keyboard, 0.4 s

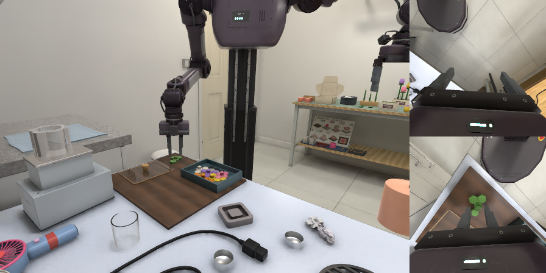R -116 320 854, 0 100 0, 100 0 5, 30. L 579 65 718, 0 100 0, 100 0 -5, 110. Base. Camera 370, 0 29 96, 100 0 0

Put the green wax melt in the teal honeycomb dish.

R> f15 s1 x30
